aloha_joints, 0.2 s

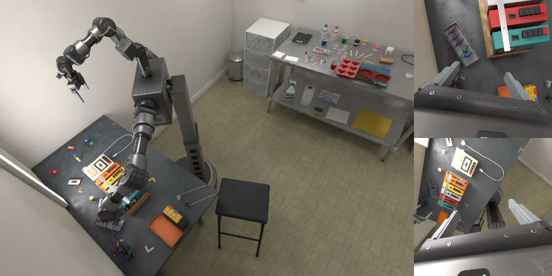R joints 156 -12 -133 85 -26 68 -157, 455 43 656, 0 0 -100, 0 -100 0, 110. L joints 33 92 -70 83 -41 28 22, 330 638 208, 22 -37 -90, -90 -44 -5, 101. Torso joints 913. Base. Camera -288 1184 1511, 2 -62 -78, -99 8 -10
[0.573, 1.598, -1.225, 1.446, -0.716, 0.497, 0.388, 0.92, 2.721, -0.210, -2.328, 1.481, -0.457, 1.187, -2.748, 1.00, 0.913, 0.000, 0.000, 0.000]

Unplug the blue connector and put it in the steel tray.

[0.535, 1.766, -1.365, 1.663, -0.401, 0.444, 0.657, 1.00, 2.721, -0.210, -2.329, 1.480, -0.456, 1.186, -2.749, 1.00, 0.913, 0.000, 0.000, 0.000]
